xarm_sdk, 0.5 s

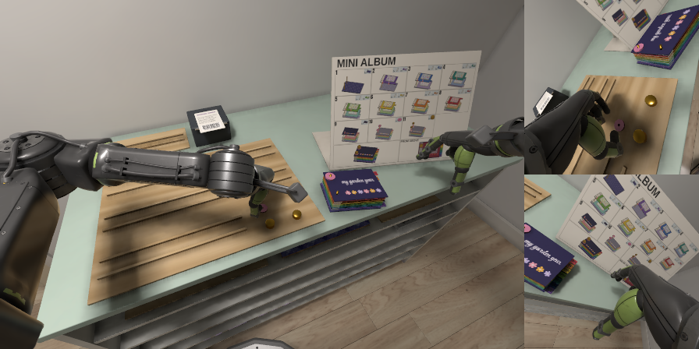R 520 -366 897, 0 0 -100, 98 19 0, 96, tips 15 -11 123, 24 104 125, 7 106 126, -10 40 66, -21 39 59. L 437 41 832, 0 1 -100, -98 22 0, 21, tips 17 -22 106, 17 -72 107, 6 -44 74, -10 -40 66, -21 -39 60. Base. Head 6 46. Camera 102 6 1276, 69 7 -72, 10 -100 0
right.set_servo_cartesian([520.5, -365.9, 896.6, 179.9, 0.2, 100.9])
right.set_gripper_position(850)
right.move_thumb(14.7, -11.4, 123.2)
right.move_index(23.7, 104.0, 124.9)
right.move_middle(6.6, 105.6, 125.9)
right.move_ring(-9.8, 40.5, 66.3)
right.move_little(-21.0, 39.0, 59.4)
left.set_servo_cartesian([437.3, 41.3, 831.9, 179.9, 0.5, -102.7])
left.set_gripper_position(188)
left.move_thumb(16.8, -21.7, 106.2)
left.move_index(16.6, -72.3, 107.4)
left.move_middle(6.4, -43.6, 73.8)
left.move_ring(-9.8, -39.9, 65.9)
left.move_little(-21.5, -38.9, 59.8)
base.move(0.0, 0.0, 0.0)
head.move(5.7, 45.8)

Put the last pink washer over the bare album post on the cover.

right.set_servo_cartesian([520.5, -365.9, 896.7, 179.9, 0.2, 100.9])
right.move_thumb(14.8, -11.5, 123.5)
right.move_index(23.8, 104.7, 124.7)
right.move_middle(6.6, 105.2, 125.8)
right.move_ring(-9.8, 40.5, 66.4)
right.move_little(-21.6, 38.7, 59.5)
left.set_servo_cartesian([437.7, 41.4, 821.8, 179.9, 0.5, -102.7])
left.move_index(16.2, -72.3, 107.3)
left.move_middle(6.4, -43.7, 73.5)
left.move_ring(-9.9, -39.8, 66.0)
left.move_little(-21.2, -38.9, 59.8)
